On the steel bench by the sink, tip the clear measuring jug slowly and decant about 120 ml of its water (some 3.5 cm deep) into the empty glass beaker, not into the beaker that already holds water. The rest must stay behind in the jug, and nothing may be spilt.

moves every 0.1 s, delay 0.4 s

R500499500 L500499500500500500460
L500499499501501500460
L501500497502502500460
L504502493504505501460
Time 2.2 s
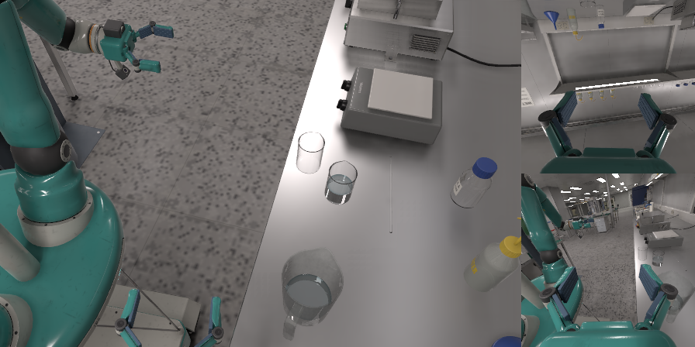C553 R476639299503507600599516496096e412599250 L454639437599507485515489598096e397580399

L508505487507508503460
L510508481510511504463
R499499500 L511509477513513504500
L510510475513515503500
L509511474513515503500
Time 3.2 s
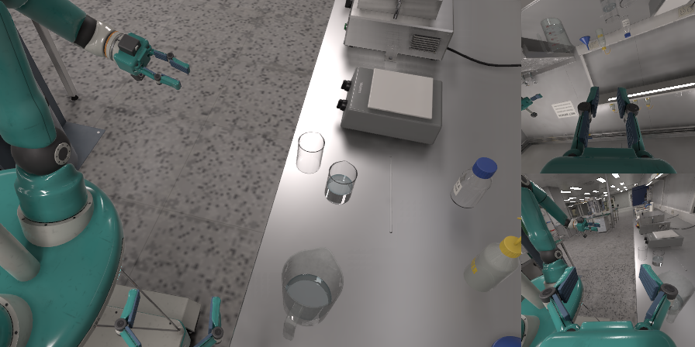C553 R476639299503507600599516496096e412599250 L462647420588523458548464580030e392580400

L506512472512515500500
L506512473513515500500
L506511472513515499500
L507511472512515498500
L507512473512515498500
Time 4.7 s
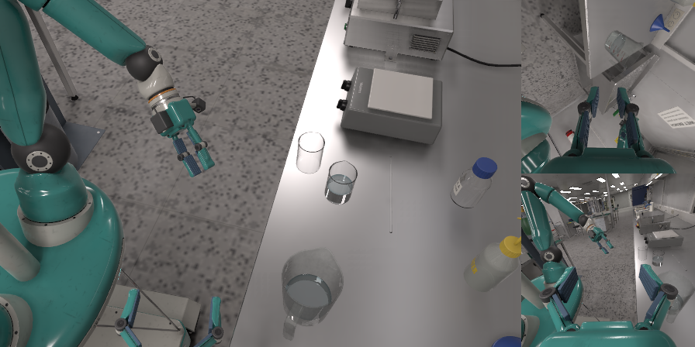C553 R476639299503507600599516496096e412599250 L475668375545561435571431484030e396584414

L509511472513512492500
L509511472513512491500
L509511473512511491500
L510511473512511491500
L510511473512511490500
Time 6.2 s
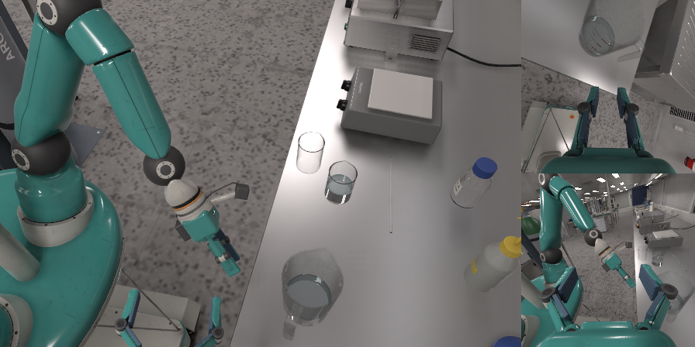C553 R476639299503507600599516496096e412599250 L492688332550576459501453412030e433590393

L512508483508509485500
L512508484508509485500
L512508485508509485500
L513508486508509484500
L512508488508508484500
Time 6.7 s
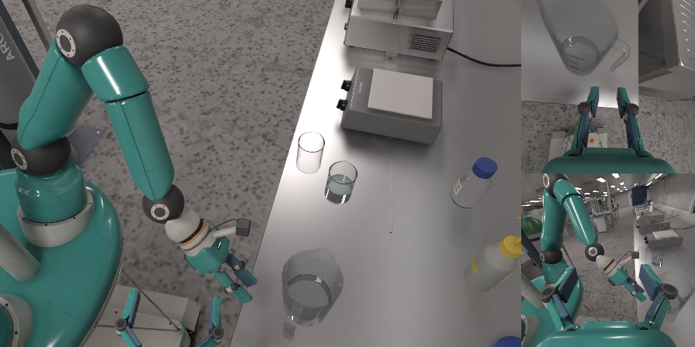C553 R476639299503507600599516496096e412599250 L499694322562569463475472407030e442596380

L511507490507507486500
L509505492506506488500
L506503495504504491500
L503501497502503495500
hold
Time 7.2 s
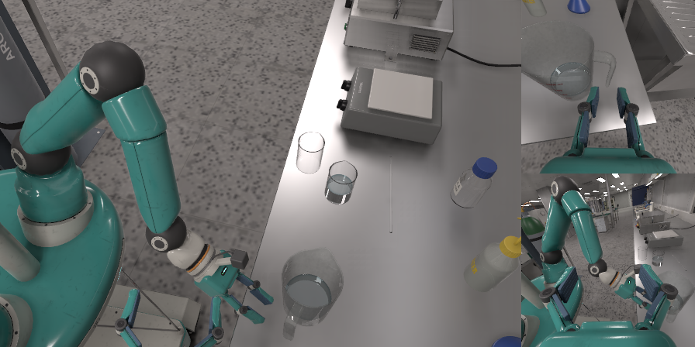C553 R476639299503507600599516496096e412599250 L506699314574555461456496410030e450604371

L500498500500500499500
hold
hold
hold
hold
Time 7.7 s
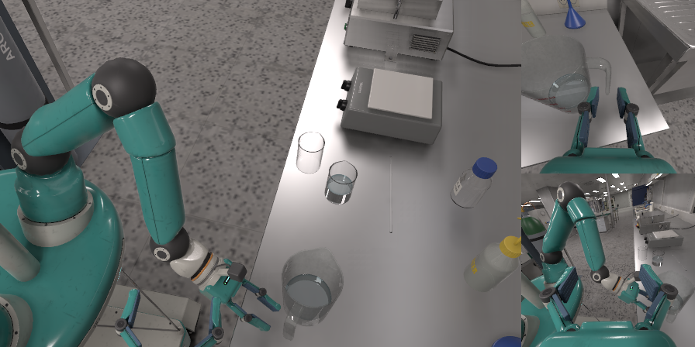C553 R476639299503507600599516496096e412599250 L508700313577550460452504413030e453607369

L499498501
hold
hold
hold
L503500498
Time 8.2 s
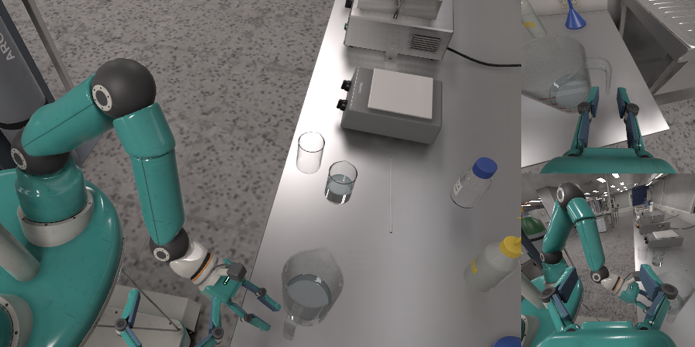C553 R476639299503507600599516496096e412599250 L508700313577550460452504412030e453607369

L508503495
L514508492
L518511490
L517511491
L515509492
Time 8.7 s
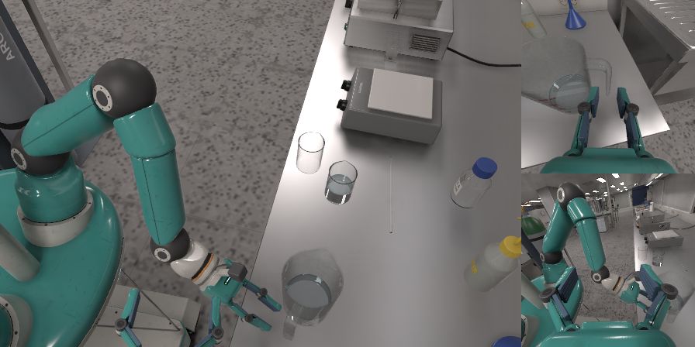C553 R476639299503507600599516496096e412599250 L509701312577550460452504412030e453608368

L512507493
L511505494
L507503496
L503502498500500500470
L501500499
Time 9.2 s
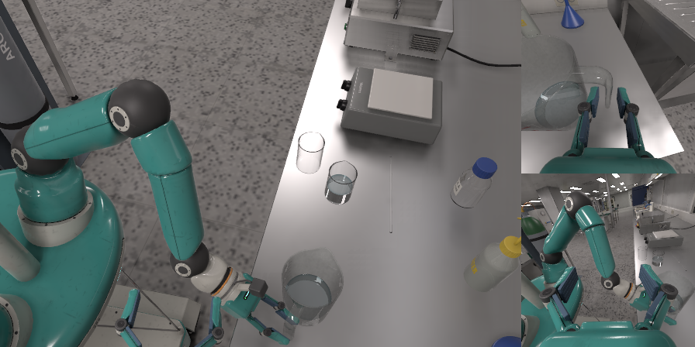C553 R476639299503507600599516496096e412599250 L518707307577550460452504412030e458616364

hold
hold
hold
hold
hold
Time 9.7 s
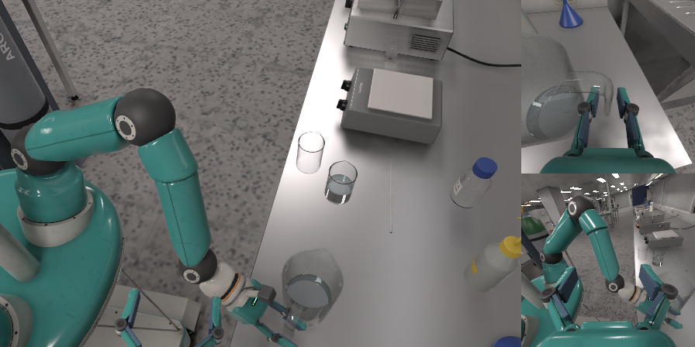C553 R476639299503507600599516496096e412599250 L520708306577550460452504412025e459618364

hold
L500494500
L500489501
L499482504
L498479507
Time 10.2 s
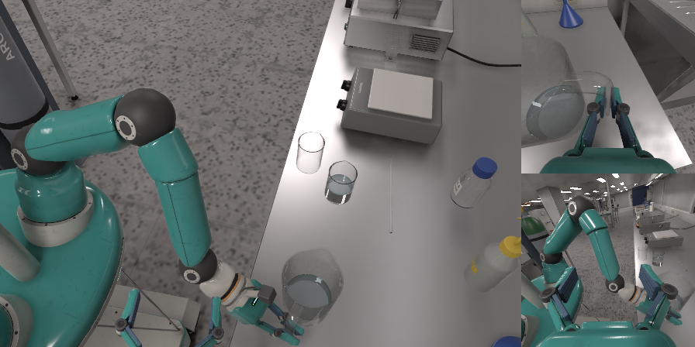C553 R476639299503507600599516496096e412599250 L520708306577550460452504412008e459618364

L497478510
L497480512
L497485512
L498491510
L498495506
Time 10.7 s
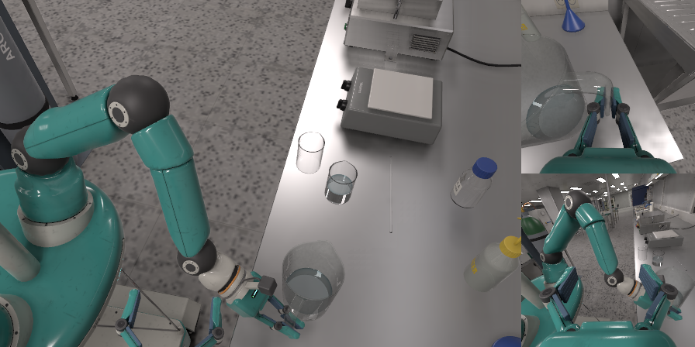C553 R476639299503507600599516496096e412599250 L520701309576550460452503412008e456612368

hold
hold
L499496501502500499500
L499494502
L498490507501501499500
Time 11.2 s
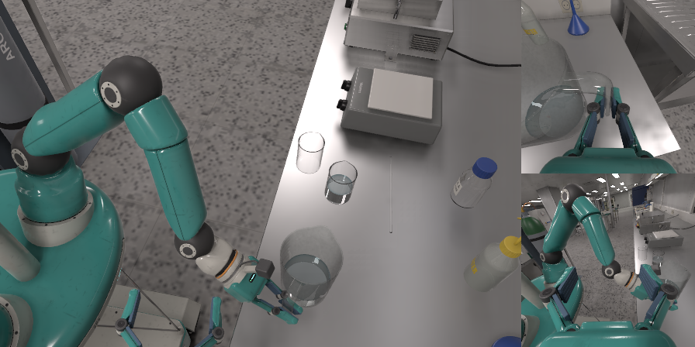C553 R476639299503507600599516496096e412599250 L519697313576550459452503412008e454608372

L497487514501502499500
L495486523502505499500
L494486529501507499500
L493487534501507499500
L492489536500507500500
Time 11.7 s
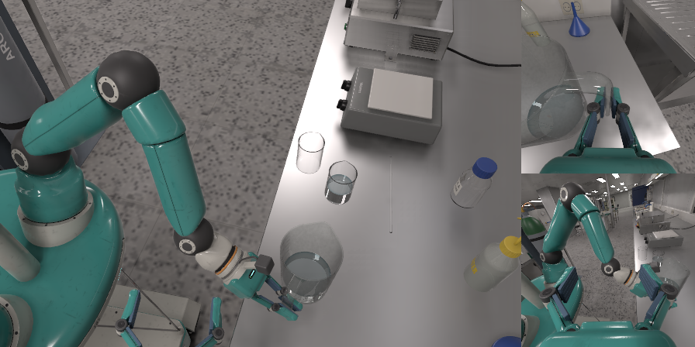C553 R476639299503507600599516496096e412599250 L519694315576550459451503413008e453606375

L493490533499506501500
L494491530498505502500
L494492526498505502500
L495492524498505502500
L495493523498504502500
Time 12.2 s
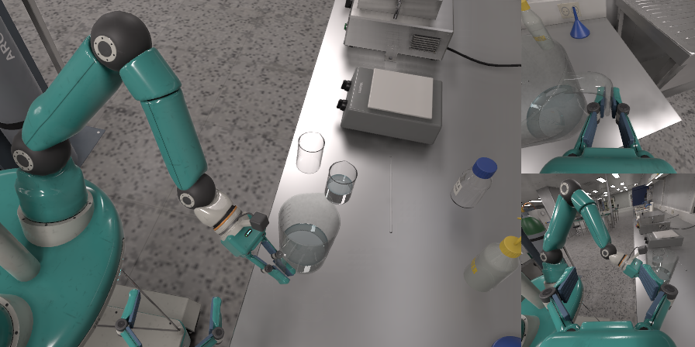C553 R476639299503507600599516496096e412599250 L515689333570550448440501420008e448600393

L495494522498504502500
L496494520497504502500
L496493520497504502500
L496493520497504502500
L495494521497503503500
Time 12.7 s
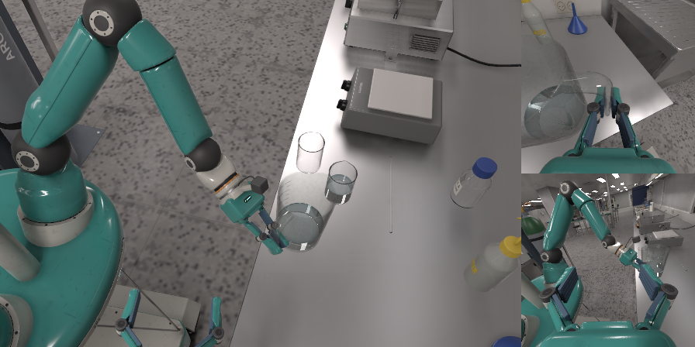C553 R476639299503507600599516496096e412599250 L513686346562550440434492425008e442598405

L495494522497503504500
L495493522496504504500
L495493524496504504500
L494494526495504505500
L494493530494505506500
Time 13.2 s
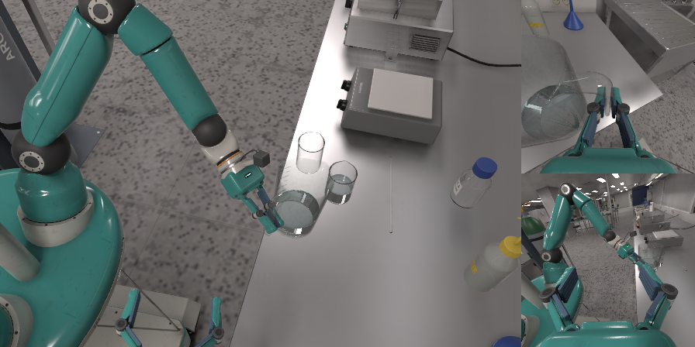C553 R476639299503507600599516496096e412599250 L511684356554550432430481431008e438598413

L493493533494506507500
L492493536493506509500
L492493538492506510500
L492493538492505511500
L492493537493505511500
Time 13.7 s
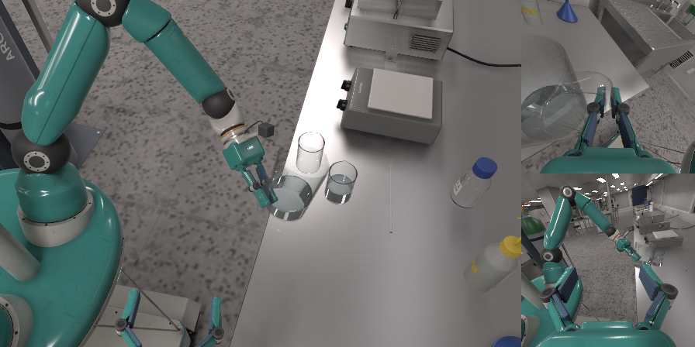C553 R476639299503507600599516496096e412599250 L508682372541547422428465440008e436600421

L492494534493505510500
L493495530493504509500
L495496524494503508500
L497496519495503506500
L497496513497502504500
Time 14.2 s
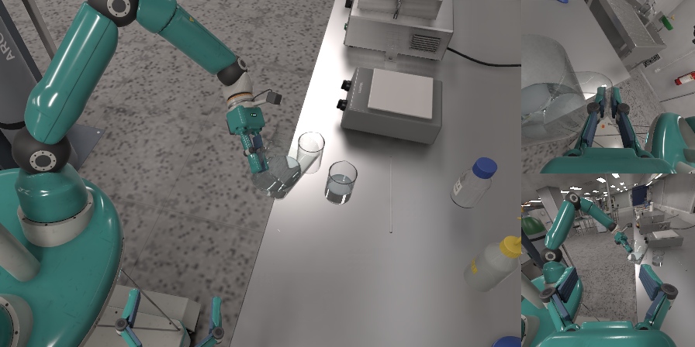C553 R476639299503507600599516496096e412599250 L503679392523542412433441454008e437607429

L498497509498501502500
L498498505499500501500
L499498502
hold
hold
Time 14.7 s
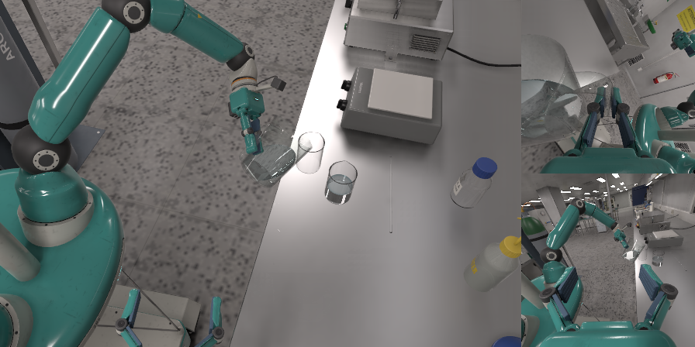C553 R476639299503507600599516496096e412599250 L501678401515536408439430463008e440612434

hold
hold
hold
hold
L499498500499501500500
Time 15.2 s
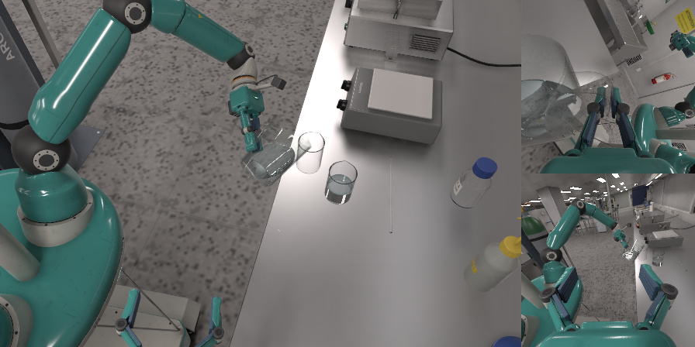C553 R476639299503507600599516496096e412599250 L501678402515536408440430463008e440613434

hold
L500498501500500499500
hold
hold
L500497501500500500500
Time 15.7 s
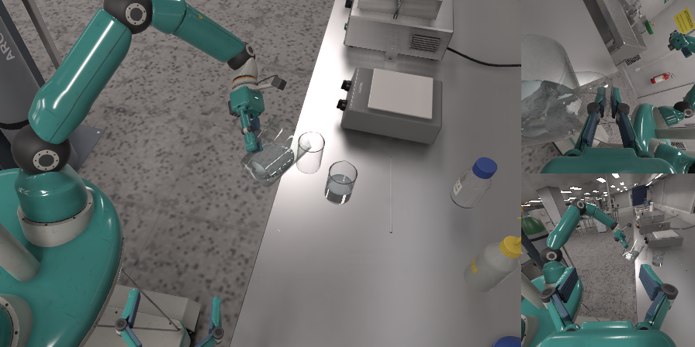C553 R476639299503507600599516496096e412599250 L501678401514535407440429464008e440614434

L501496501500500501500
L501495502499500502500
L502494502498500502500
L504493503498500502500
L505492504498500503500
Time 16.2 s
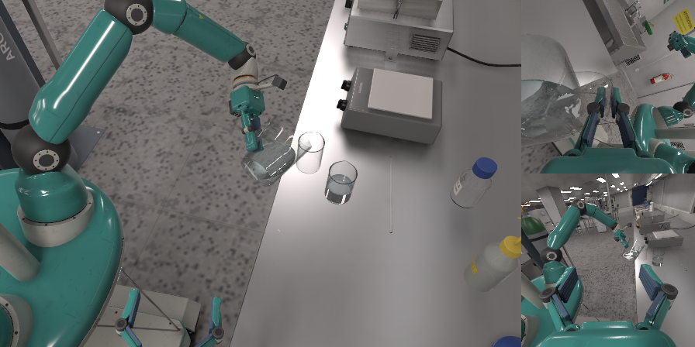C553 R476639299503507600599516496096e412599250 L502678402514535407440428464008e440614434

L505492504498500504500
L505492504497500504500
L505491504497500504500
L505492504497499505500
L504492503497499504500
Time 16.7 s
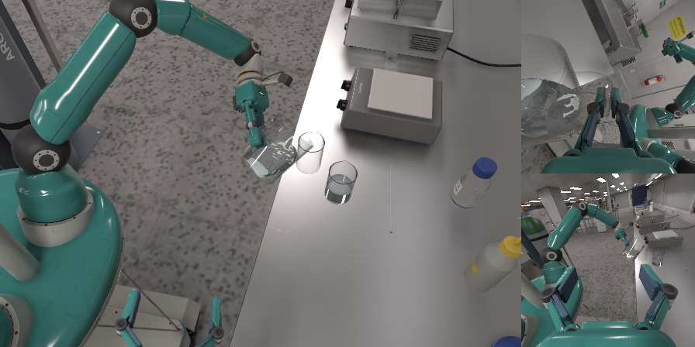C553 R476639299503507600599516496096e412599250 L504675404511532406445423467008e442616434

L503492502497500504500
L503493502498500504500
L503494502498500503500
L502494502498500502500
L501495502499500502500
